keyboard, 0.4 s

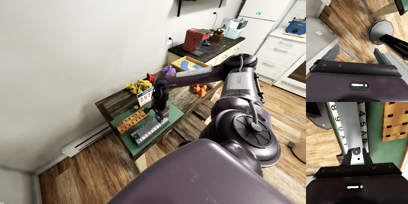R 40 594 388, 0 100 0, -58 0 82, 33. L -481 296 45, 0 100 0, 99 0 -11, 110. Base. Head -42 48. Camera 663, 0 74 67, 100 0 0

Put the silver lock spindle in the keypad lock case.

R> d1 r21 w4
